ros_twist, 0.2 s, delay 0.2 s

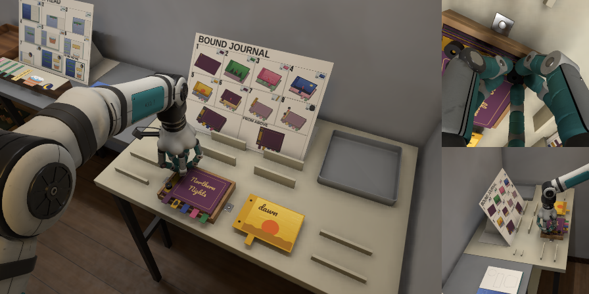R 593 401 54, 0 0 -100, 100 -7 0, 22, tips 0 -18 145, 14 -6 144, 12 13 145, -10 18 146, -18 -11 145. Base. Camera 346 -121 703, 41 56 -72, 78 -62 -3

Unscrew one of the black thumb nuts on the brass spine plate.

twist: {linear: {x: 0.000, y: 0.002, z: 0.002}, angular: {x: 0.00, y: 0.00, z: 0.00}}
gripper: {position: 0.027}
thumb: {thumb_x: 0.000, thumb_y: 0.000, thumb_z: 0.000}
index: {index_x: 0.006, index_y: 0.001, index_z: 0.001}
middle: {middle_x: 0.000, middle_y: 0.000, middle_z: 0.000}
ring: {ring_x: 0.000, ring_y: 0.000, ring_z: 0.000}
little: {little_x: -0.004, little_y: 0.006, little_z: 0.001}
cmd_vel: {linear: {x: 0.000, y: 0.000}, angular: {z: 0.00}}
